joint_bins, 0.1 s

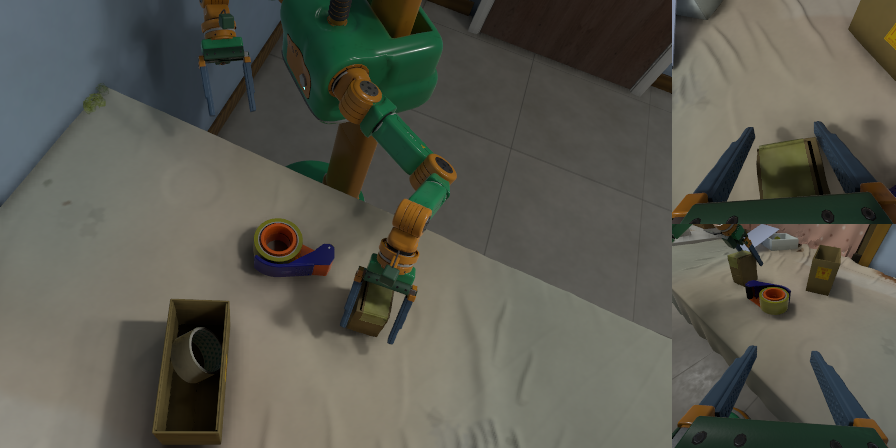R joints 92 36 -70 122 -84 50 9, 317 90 129, 13 84 -53, 99 -15 0, 72. L joints 107 113 -74 85 -111 85 14, 240 606 73, 40 45 -79, 74 -68 -1, 80. Torso joints 562. Camera 563 816 1014, -33 -39 -86, -90 41 15

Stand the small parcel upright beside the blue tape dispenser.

128 128 128 128 128 128 128 229 128 130 128 132 128 129 131 255 128
